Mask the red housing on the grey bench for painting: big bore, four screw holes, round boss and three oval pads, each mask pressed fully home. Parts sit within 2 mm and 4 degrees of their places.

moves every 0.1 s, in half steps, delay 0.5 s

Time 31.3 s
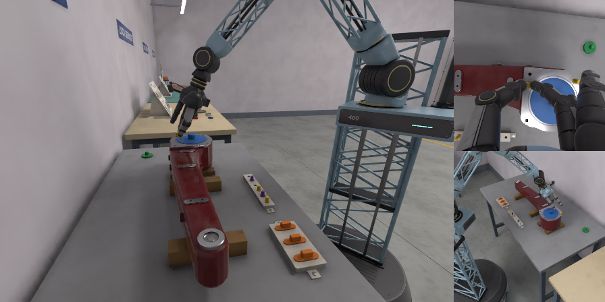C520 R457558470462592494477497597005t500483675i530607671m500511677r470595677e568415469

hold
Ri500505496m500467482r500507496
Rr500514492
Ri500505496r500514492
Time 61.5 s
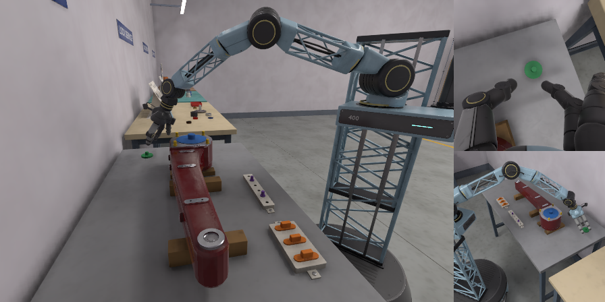C520 R408586526455589510517498598049t500463676i530621660m500535678r470623659e534471481

R500500500
hold
R500502498t500501500i500503497m500498500r500502498
R500508498t500505500m500495500
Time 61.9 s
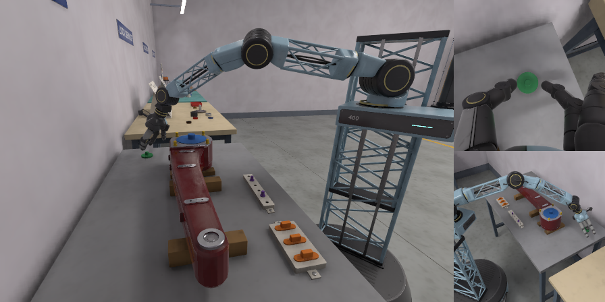C520 R401592530453588511519498598049t500463676i530621660m500535678r470623659e531482485

R498516498
R496526498m500495500
R496530498t500504500m500495500
R498526498t500504500m500495500
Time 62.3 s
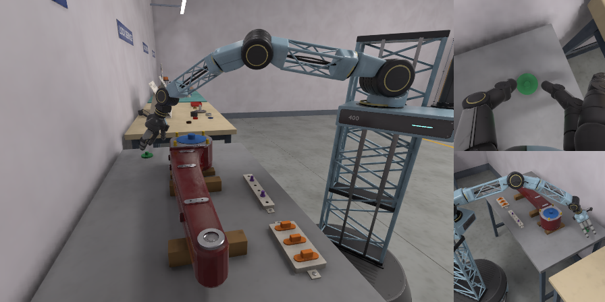C520 R401592530453588511519498598048t500463676i530621660m500535678r470623659e531482485

R500522498t500504500m500495500
R500514500t500504500m500495500
R500508500t500504500m500495500
Rt500504500m500495500
